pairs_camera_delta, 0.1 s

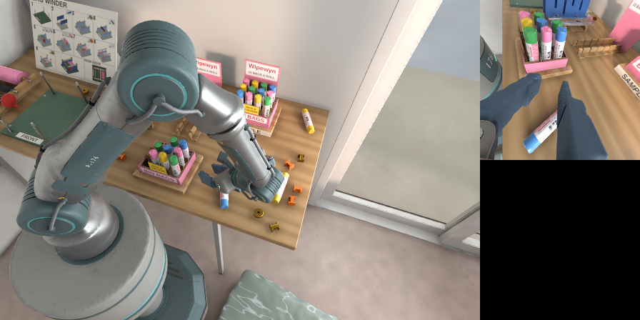R -79 30 894, -56 -10 83, 76 -47 45, 34. Base. Camera 827, 2 -59 -80

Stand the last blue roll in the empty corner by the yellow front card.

position x=+16 y=+25 z=-5 rotation rx=-2.3 ry=+9.8 rz=+9.4 | base forward=+0 left=+0 turn_left=+0.0
